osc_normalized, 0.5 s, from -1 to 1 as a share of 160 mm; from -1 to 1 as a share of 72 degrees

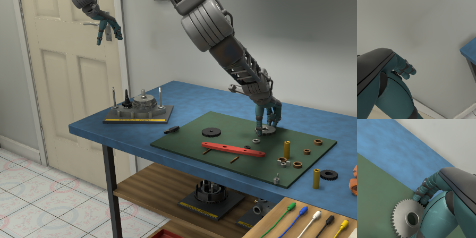R 425 -329 824, 1 0 -100, 96 28 1, 67, tips 15 3 124, 23 82 126, 6 89 125, -10 40 66. L 300 491 1012, 1 0 -100, -99 -17 -1, 96, tips 15 12 123, 21 -106 124, 4 -106 125, -13 -107 122. Base. Camera -648 -1366 1473, 53 76 -38, 81 -59 -5

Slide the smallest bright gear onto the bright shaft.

[0.000, 0.000, 0.000, 0.000, 0.000, 0.000, 0.06, 0.012, 0.159, -0.018, -0.004, -0.101, -0.016, 0.000, -0.087, -0.011, 0.000, 0.000, -0.027, 0.000, 0.000, 0.000, 0.000, 0.000, 0.000, -1.00, 0.000, 0.000, 0.000, 0.000, 0.000, 0.000, 0.000, 0.000, 0.000, 0.000, 0.000, 0.000, 0.000, 0.000, 0.000]
